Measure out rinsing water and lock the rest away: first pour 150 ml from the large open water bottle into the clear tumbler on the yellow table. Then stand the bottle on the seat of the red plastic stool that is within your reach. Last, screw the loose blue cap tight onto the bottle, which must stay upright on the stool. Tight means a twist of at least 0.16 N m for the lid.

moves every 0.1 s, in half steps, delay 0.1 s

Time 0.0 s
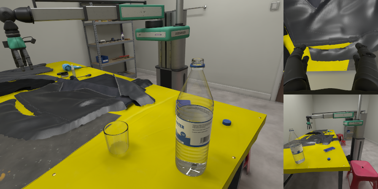C524 R340544465500600500571500429126t518426647i518574647m482574647r482426647e360482480

hold
R503500495
R510500485499498502500
R524500468497496505500
R539500449496494507500
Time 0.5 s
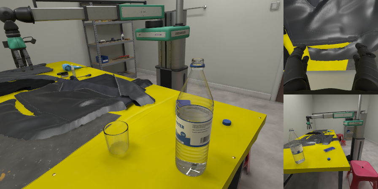C524 R341544463499600499571500430126t518426647i518574647m482574647r482426647e361482479

R554498435494490508500
R562498426492488509500
R569498423490490510500
R572496423492490509500
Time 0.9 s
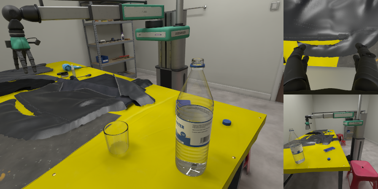C524 R354543448493600494576501435126t518426647i518574647m482574647r482426647e374482470

R573496424490488508500
R574496427489488509500
R577496429489488509500
R579494430490488508500
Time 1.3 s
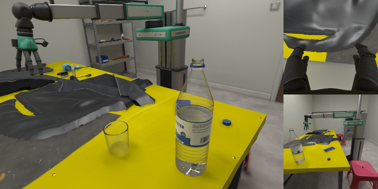C524 R370542432487598486581503442126t518426647i518574647m482574647r482426647e393482460

R579494433490490508500
R581494437488490507500
R583492438488488507500
R584492441488488507500
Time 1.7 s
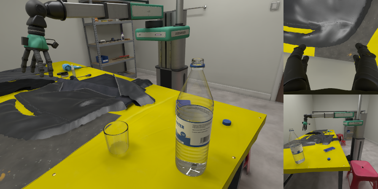C524 R389541417483596477586503449126t518426647i518574647m482574647r482426647e412482452

R587492443488488507500
R590490445488488507500
R591490448488488507500
R590490450487488505500
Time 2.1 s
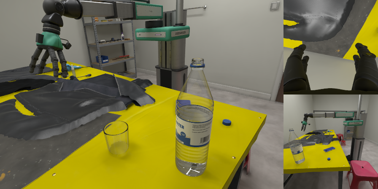C524 R408539405480592467590504456126t518426647i518574647m482574647r482426647e431482447

R590488452487488505500
R592488456488490504500
R596486459488490504500
R596486461488488504500
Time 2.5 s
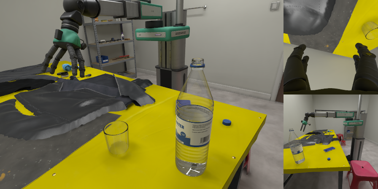C524 R429536394480588457593503464126t518426647i518574647m482574647r482426647e449482444

R597486464488488504500
R597484467488488504500
R598484470486488503500
R598484472486488503500
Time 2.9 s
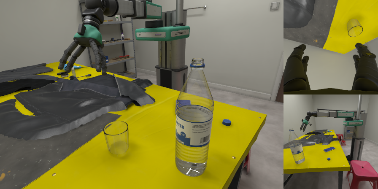C524 R451533387482583447596503472126t518426647i518574647m482574647r482426647e468482443

R599484475487488501500
R599484478487488501500
R602482482487488501500
R601482484487488501500
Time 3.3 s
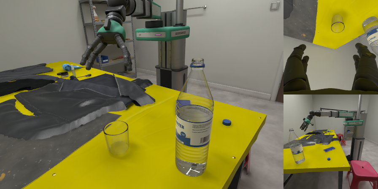C524 R474529382485577437598502480126t518426647i518574647m482574647r482426647e486482444

R600482488487488501500
R600480491487486501500
R603480495486486500500
R602480496487488498500
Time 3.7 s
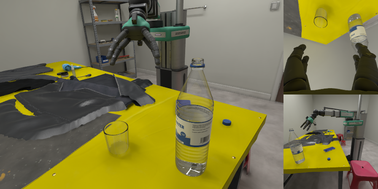C524 R496525379491570429599502490126t518426647i518574647m482574647r482426647e503482447

R600480498487488498500
R598480501488488499500
R588482506488490499500
R573484506491490499500
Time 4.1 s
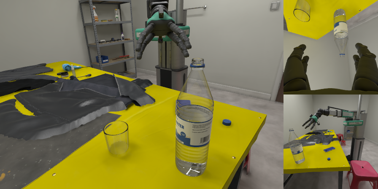C524 R519521379498563422600501498126t518426647i518574647m482574647r482426647e519482452

R550488505494492498500
R532492502496496499500
R516494501
hold
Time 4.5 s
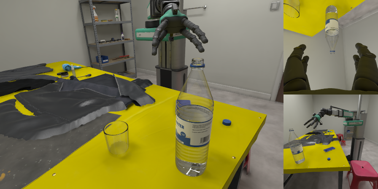C524 R529518381502559419600500502126t518426647i518574647m482574647r482426647e527482455

R500500500
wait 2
R500504500
R500512500e499512502
R500522500e499524502
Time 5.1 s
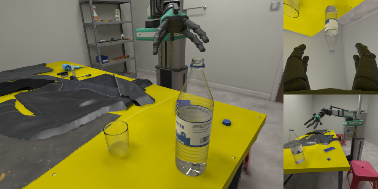C524 R529518381502559419600500502126t518426647i518574647m482574647r482426647e527482455

R500534500e497534501
R500544500e498540499
R500552500e498544496
R500554500e499544494
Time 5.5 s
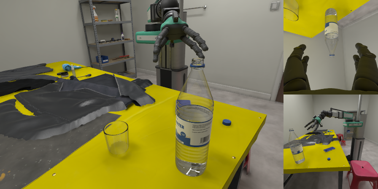C524 R529525381502559419600500502126t518426647i518574647m482574647r482426647e527489455

R500552500e499542497
R500552500e499542497
R500550500e498542499
R500548500e498542499
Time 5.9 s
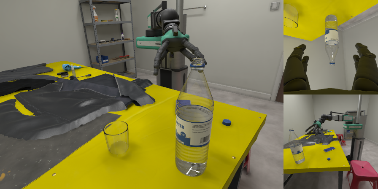C524 R529536381502560420600500502126t518426647i518574647m482574647r482426647e527499455

R500550500e498542499
R500550500e498542499
R500550500e498542499
R500550500e498542499
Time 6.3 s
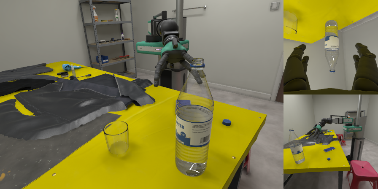C524 R529546381502560420600500502126t518426647i518574647m482574647r482426647e527509455

R500548500e500542500
R500548500e500542500
R502548501e500542500
R502548501e500542500
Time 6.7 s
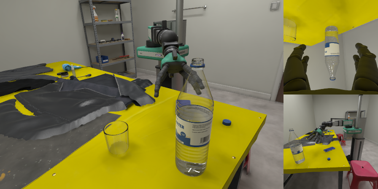C524 R529556381502560420600500502126t518426647i518574647m482574647r482426647e527519455

R500540500e498542503
R500530500e498536503
R500516500e499518502
hold
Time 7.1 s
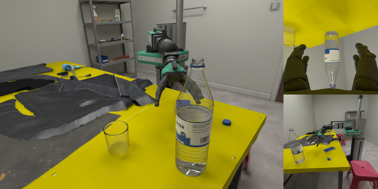C524 R529565381502559419600500502126t518426647i518574647m482574647r482426647e527529455

hold
R499500487
R500500471
R503500446
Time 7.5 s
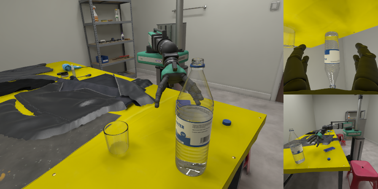C524 R529565380502559419600500502126t518426647i518574647m482574647r482426647e527529454

R505500428500498500500
R506500420
R504500423
R503500442
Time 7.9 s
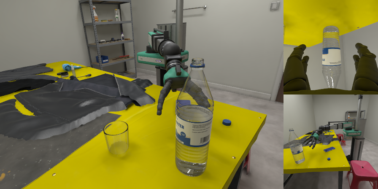C524 R530565365502559419600500503126t518426647i518574647m482574647r482426647e528529440

R502500465
R500498486
hold
hold
